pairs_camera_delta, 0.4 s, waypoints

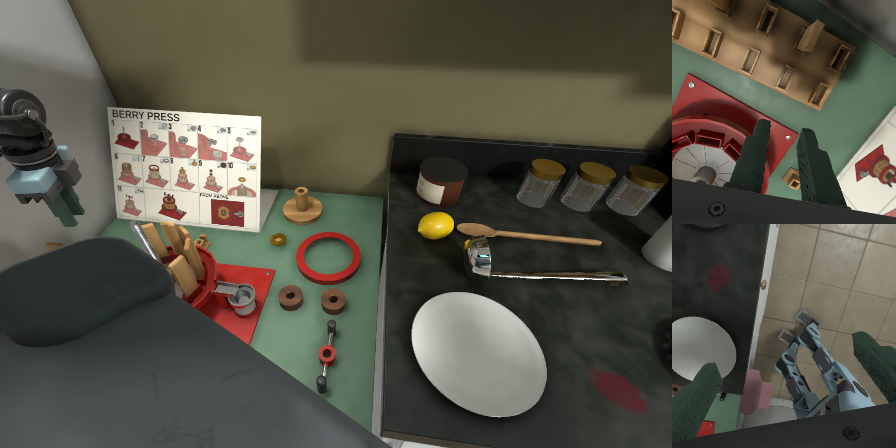R 392 102 116, 0 73 69, 29 66 -69, 110. L -514 -18 623, -7 74 67, -18 -67 72, 24. Base. Head 33 43. Camera 1415, 0 -73 -68

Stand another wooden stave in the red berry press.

R: position x=+0 y=+0 z=+0 | L: position x=-85 y=+42 z=+38 rotation rx=+0.0 ry=+11.5 rz=+6.4
